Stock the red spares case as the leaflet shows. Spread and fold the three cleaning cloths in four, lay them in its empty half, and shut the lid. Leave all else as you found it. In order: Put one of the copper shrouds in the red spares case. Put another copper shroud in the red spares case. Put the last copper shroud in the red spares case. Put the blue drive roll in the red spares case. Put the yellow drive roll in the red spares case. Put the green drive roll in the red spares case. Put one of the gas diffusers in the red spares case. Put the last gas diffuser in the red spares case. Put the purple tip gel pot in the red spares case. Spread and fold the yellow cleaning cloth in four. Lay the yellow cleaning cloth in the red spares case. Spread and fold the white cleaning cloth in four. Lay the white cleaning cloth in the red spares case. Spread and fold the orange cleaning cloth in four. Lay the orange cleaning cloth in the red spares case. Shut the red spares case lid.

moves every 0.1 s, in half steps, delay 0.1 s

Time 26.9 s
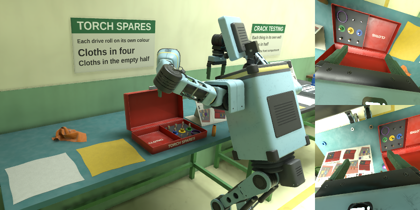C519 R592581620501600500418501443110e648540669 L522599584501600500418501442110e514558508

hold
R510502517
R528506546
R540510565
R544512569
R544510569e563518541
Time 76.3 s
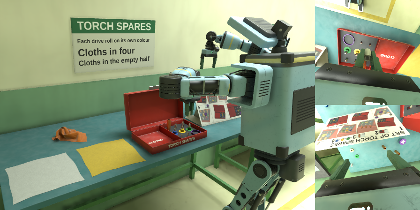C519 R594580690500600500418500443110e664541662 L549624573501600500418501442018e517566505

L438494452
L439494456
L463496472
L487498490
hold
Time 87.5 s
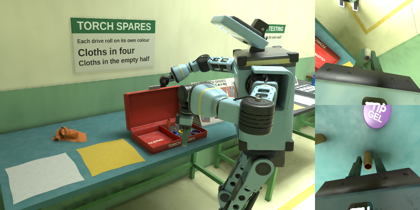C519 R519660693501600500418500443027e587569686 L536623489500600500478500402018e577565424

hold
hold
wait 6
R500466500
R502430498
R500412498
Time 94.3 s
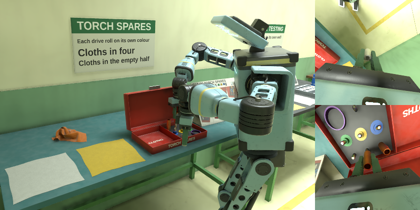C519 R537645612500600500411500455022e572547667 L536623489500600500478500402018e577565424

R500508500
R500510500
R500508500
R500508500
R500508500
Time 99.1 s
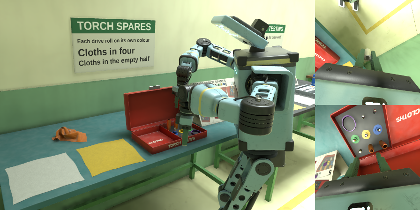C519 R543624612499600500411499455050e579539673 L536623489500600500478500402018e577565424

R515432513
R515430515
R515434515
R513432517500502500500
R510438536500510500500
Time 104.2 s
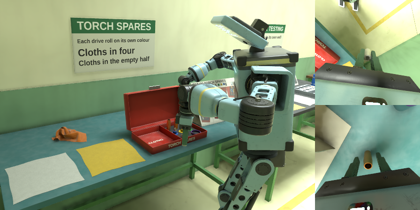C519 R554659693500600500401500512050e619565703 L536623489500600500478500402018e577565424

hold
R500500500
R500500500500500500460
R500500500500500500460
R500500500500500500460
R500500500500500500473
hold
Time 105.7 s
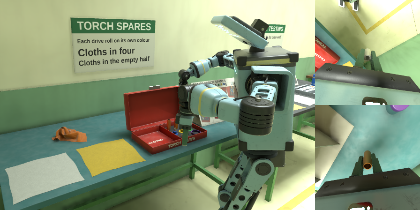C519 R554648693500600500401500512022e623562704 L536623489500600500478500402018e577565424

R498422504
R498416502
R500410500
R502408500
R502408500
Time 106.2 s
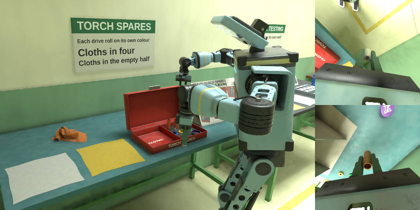C519 R553626694500600500401500512022e628558705 L536623489500600500478500402018e577565424

R502408500
R500408500e500470496
R500408500
R500408498
R502412498
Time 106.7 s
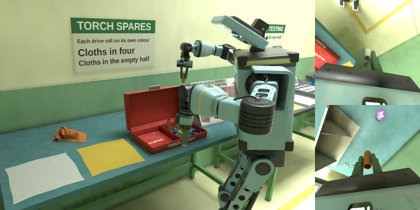C519 R553598694500600500401500512022e629551704 L536623489500600500478500402018e577565424

R502414500
R502446500
R500482500
hold
hold
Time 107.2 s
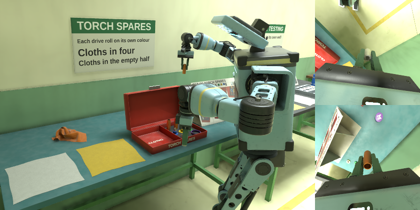C519 R553584694500600500401500512022e628547703 L536623489500600500478500402018e577565424

hold
hold
B499502500
B495508500
B490516500
B486524500
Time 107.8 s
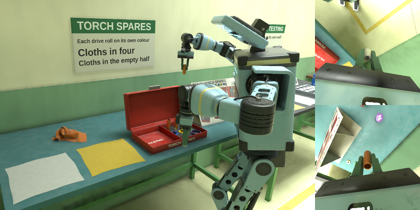C519 R554585693500600499401500512022e628547702 L536623489500600500478500402018e577565423

B483529500
B482530500
B483528500
R500500504 B486524500
B489518500
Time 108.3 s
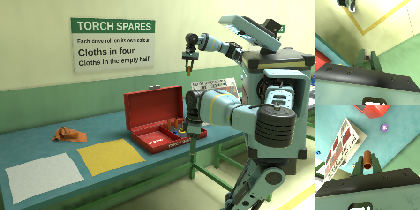C519 R560584675500600500401500512022e633547686 L542623470500600500478500402018e583565407

B494510500
hold
hold
hold
hold
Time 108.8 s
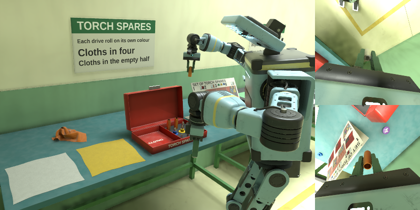C519 R561584671500600500401500512022e635547680 L543623467500600500478500402018e585565401

hold
hold
hold
hold
R495500468500490500500
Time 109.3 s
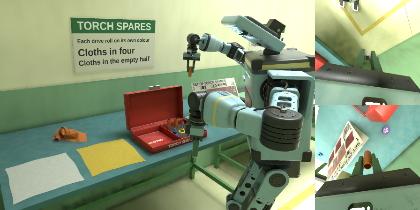C519 R561584671500600500401500512022e635547680 L543623466500600500478500402018e585565401

R489500436500482500500
R484502423500478500500
R484502425500478500500
R485502427500478500500
R487502427500478500500e469482487
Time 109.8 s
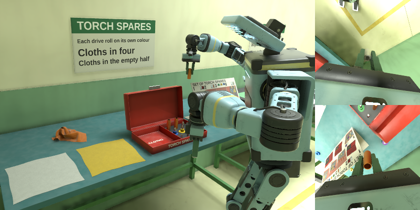C519 R558585654500600500400500495022e630545679 L543623466500600500478500402018e585565401

R486502425500478500500e463480484
R484500425500478500500e463482484
R484502425498478500500e459482480
R487504429500478500500
R491520434500480500500
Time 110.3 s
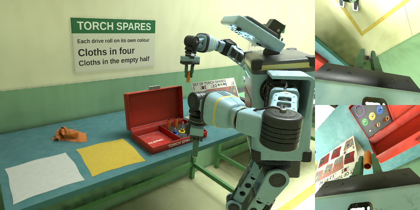C519 R554585634500600500403500474022e620540674 L543623466500600500478500402018e584565401

R495538438500480500500
R497546442498482500500
R499546446498484500500
R498556468500490500500
R497564488
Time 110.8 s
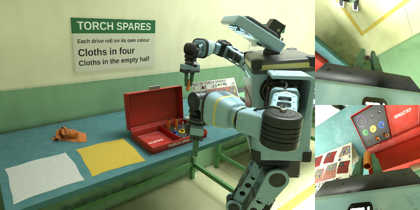C519 R553595620500600500409500460022e610541670 L543623466500600500478500402018e585565401

R498568498e492522502
R496568500e494520502
R496568498
R496566498
R494566504
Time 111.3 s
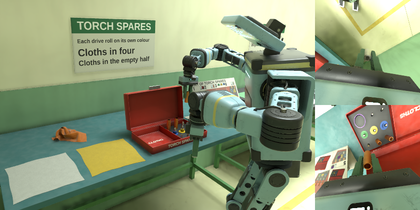C519 R552615618500600500409500458022e607547670 L543623466500600500478500402018e585565401

R491564512
R489562515
R489556513
R492536508
R498512502
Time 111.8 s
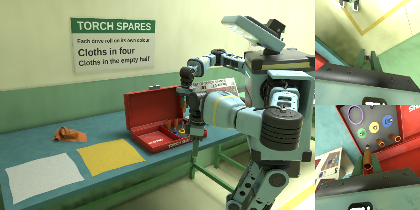C519 R549631621501600500409501458022e605556670 L543623466500600500478500402018e585565401

hold
hold
R500522500e496502498
R500544498
R502556498500498500500
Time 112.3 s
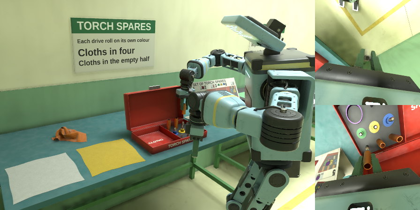C519 R549635620500600500409500458022e604557670 L543623466500600500478500402018e585565401

R500550498
R502530500
R500510500
hold
hold
hold
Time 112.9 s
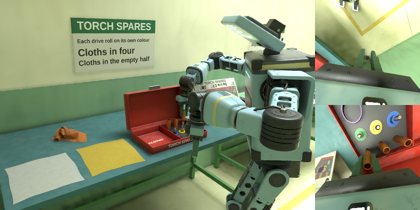C519 R550644620500600500410500457022e602561669 L543623466500600500478500402018e585565401

R500502500
R500504500
R500508500
R500508500
R500508500
R500508500
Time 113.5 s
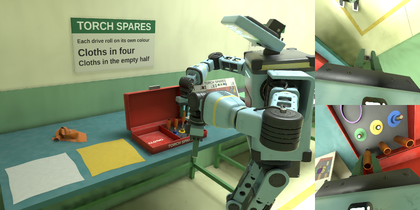C519 R550645620500600500410500457022e602562669 L543623466500600500478500402018e585565401

R500508500
R500508500
R500508500
R500508500
R500508500
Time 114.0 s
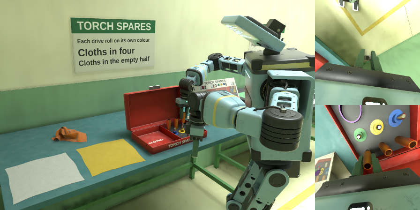C519 R550648620500600500410500457022e602563669 L543623466500600500478500402018e585565401

R500508498
R500508498
R500508500
R500508500
R500506500
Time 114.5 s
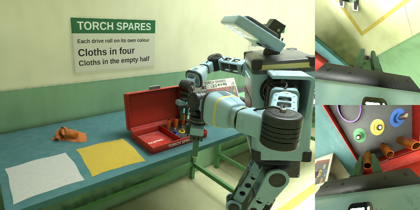C519 R550650620500600500410500457022e601564668 L543623466500600500478500402018e585565401

R500508500
R500508500
R500508500
R500506500
R500508500
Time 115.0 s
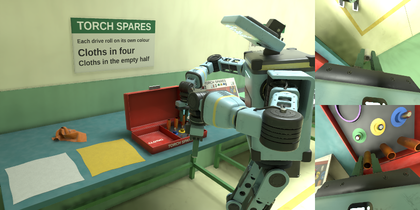C519 R550652620500600500410500457022e601565668 L543623466500600500478500402018e585565401

R500508498500502500500
R500508498
R500508500
R498510500
R498510500500500502500
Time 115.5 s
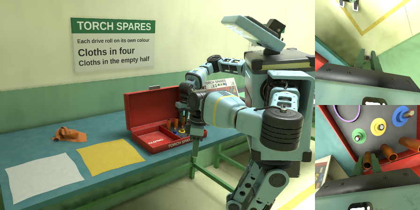C519 R550654620501600500409500458022e600566668 L543623466500600500478500402018e585565401

R500496500500500500500
hold
hold
hold
hold
R500500500500500500512
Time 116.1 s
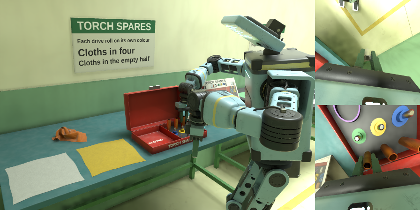C519 R550654620501600500409501458022e600566668 L543623466500600500478500402018e585565401

hold
hold
hold
hold
hold
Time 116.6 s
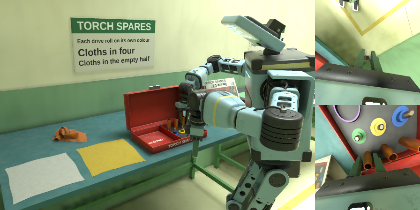C519 R550654620501600500409500458034e600566668 L543623466500600500478500402018e585565401

R500484500
R500456500
R500434500
R500428500
R500446500
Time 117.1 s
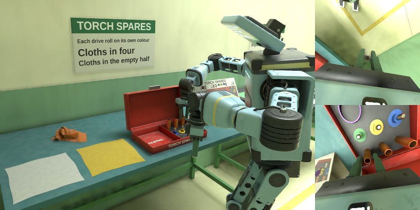C519 R550646620500600500409500458034e602563669 L543623466500600500478500402018e585565401

R500474500
hold
hold
hold
R515476487500500500532
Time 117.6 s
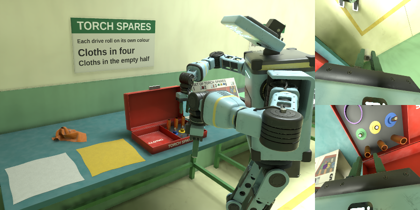C519 R550639620501600500409501458034e603560670 L543623466500600500478500402018e585565401

R533454472e508472504
R540444466
R540446464
R538444466
R535448468
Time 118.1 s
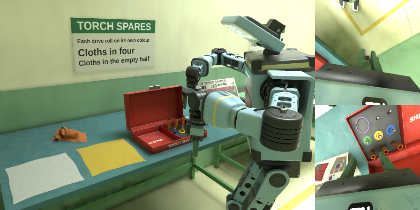C519 R558626613500600500409500458066e605554671 L543623466500600500478500402018e585565401

R521468481
R508490494
hold
hold
hold
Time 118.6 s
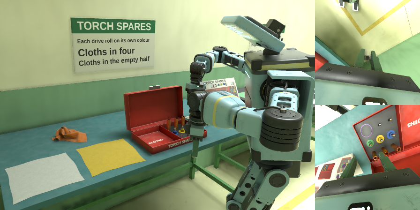C519 R562620609500600500409500458066e606551671 L543623466500600500478500402018e585565401

hold
B500500496
R500500500 B501499486
B502497471
B502496455
B503495443
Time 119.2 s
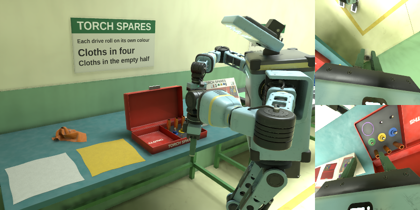C519 R565620613501600500408501462066e612551672 L540623471500600500474500403018e579565404

B504494435
B504494430
B504494428
B503494431
B503494438
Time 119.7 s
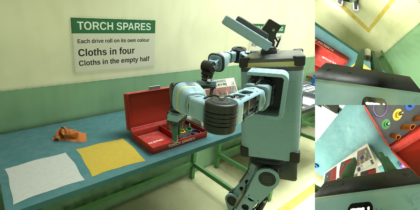C519 R584620632500600500401500485066e644551678 L526623500500600500451500413018e547565426

B503495447
B502496459
B501498474
B501499489
hold
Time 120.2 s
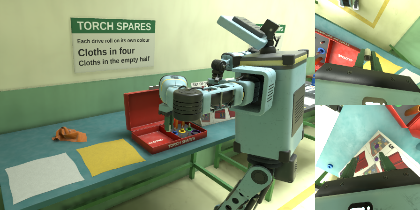C519 R601621642500600499400500503066e669551677 L520623523500600500437500423018e528565446

hold
hold
hold
R532506516500498500500
R564512532500494500500
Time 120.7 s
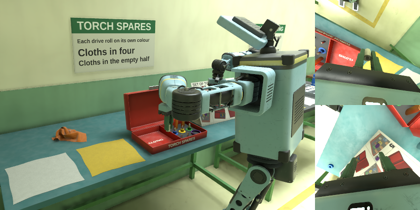C519 R602620642500600500400500504066e669551677 L520623523500600500436500423018e527565447

R578514541500494500500
R578514541500494500500
R577514539500494500500
R576514540502492499500
R576514540502492499500
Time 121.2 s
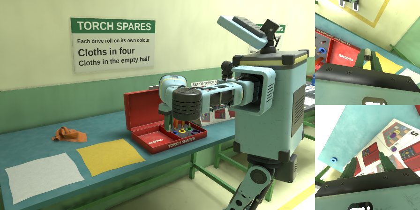C519 R621624652500600499400500498066e693557675 L520623523500600500436500423018e527565447

R578514541500494500500
R578514541500494500500
R576514537502494499500
R579518529502490499500
R581522521502486499500
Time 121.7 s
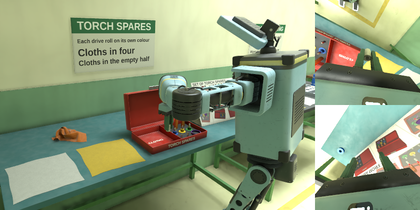C519 R642628662500600500400500492066e718564665 L520623523500600500436500423018e527565447

R583524517500484500500e575530439
R583522517500484500500
R582522518502486499500
R577522514501486497500
R547514510
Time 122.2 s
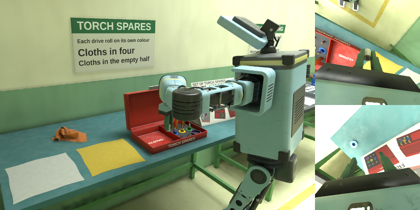C519 R664634667500600500402500478066e738571648 L520623523500600500436500423018e527565447

hold
R501500502
R500500500500500500500
hold
hold
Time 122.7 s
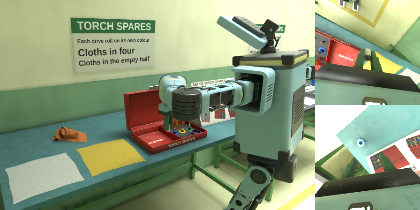C519 R670635668500600500403500474066e742572642 L520623523500600500436500423018e527565447

R512534498
R526568492e512506481
R535582489e513506479
R532574491e512506481
R519546494e507504489
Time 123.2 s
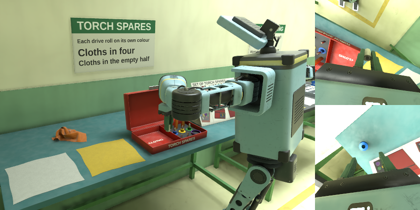C519 R675647667500600500403500474066e744572640 L520623523500600500436500423018e527565447

R505514497e502500496
R500500500
hold
hold
hold
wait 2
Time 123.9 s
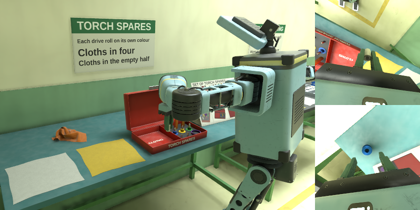C519 R677653666500600500403500474066e744573638 L520623523500600500436500423018e527565447

hold
R500520496500500500490e492488514
R501540493e488480523
R502548492e484478528
R503544494e483484526
R501528495
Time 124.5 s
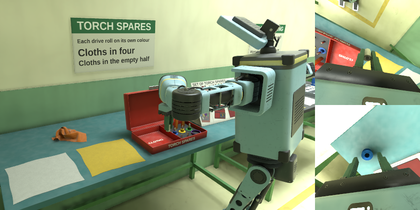C519 R678661665500600500403500474056e742569643 L520623523500600500436500423018e527565447

hold
hold
hold
hold
R499502503
Re495492507
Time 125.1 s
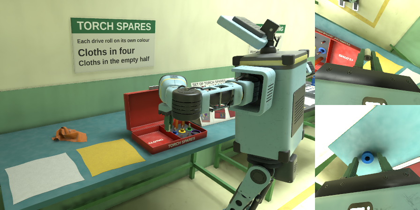C519 R678663664500600500403500474056e741568645 L520623523500600500436500423018e527565447

R500504500
R499506498500498500500
hold
R500504500
R502504499
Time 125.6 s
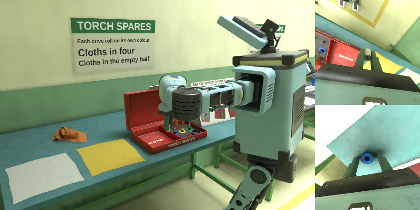C519 R678664664500600500404500474056e740567646 L520623523500600500436500423018e527565447

R502504499
R500504500
R500504500
R500504500
R501504502
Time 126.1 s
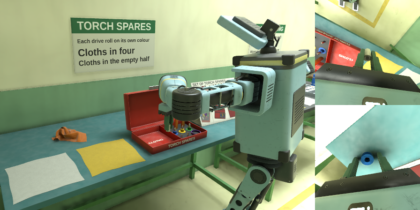C519 R678665664500600500404500473056e739567647 L520623523500600500436500423018e527565447

R501504502e496496505
R500504500e493490508
R500500500e500500500
Re504506495
hold
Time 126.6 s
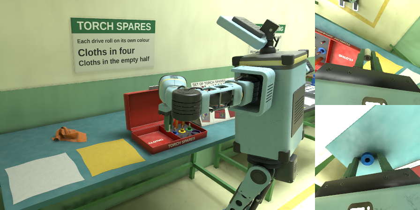C519 R678666664500600500404500474056e739567647 L520623523500600500436500423018e527565447

hold
hold
hold
R500498500
hold
hold
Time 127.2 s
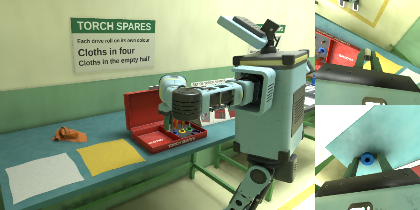C519 R678666665500600500404500474056e739567647 L520623523500600500436500423018e527565447

hold
R500500500501500502460
R500500500500500500460
R500500500500500500460
R500500500500500500461
hold
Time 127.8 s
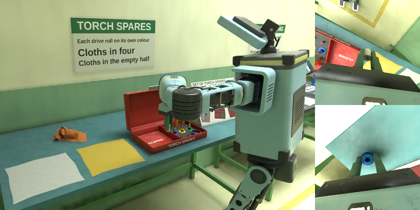C519 R678665665500600500404500473035e739567647 L520623523500600500436500423018e527565447

hold
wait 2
R495466503
R491430505
R490416506
R487420505
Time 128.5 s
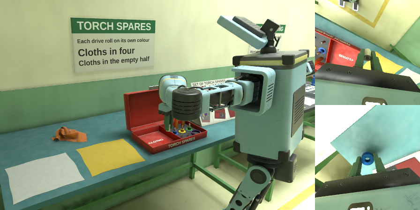C519 R677656665500600500404500474035e741566644 L520623523500600500436500423018e527565447

R467436503
R446452498
R435460495
R437460494
R436460493
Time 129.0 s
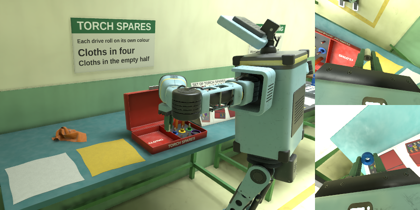C519 R665641665500600500404500473035e738566648 L520623523500600500436500423018e527565447

R436460493
R437460494
R436462493
R434476478
R432490465
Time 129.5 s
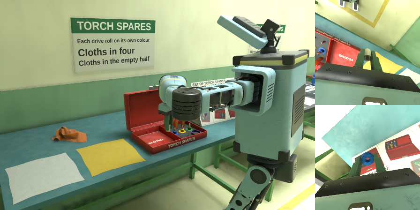C519 R648631663500600500404500474035e726565660 L520623523500600500436500423018e527565447

R432496458
R430496457e421494543
R430498457e414490540
R430498457e411490534
R431496459e410492528
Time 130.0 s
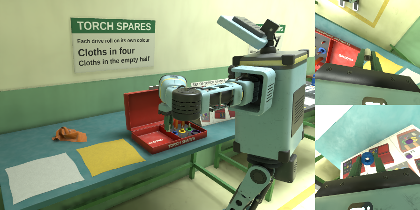C519 R629630652500600501404500474035e704564672 L520623523500600500436500423018e527565447

R432496458e409494522
R434502457500496500500e408496516
R436504456500490500500
R438504455498488501500
R438506455498488501500
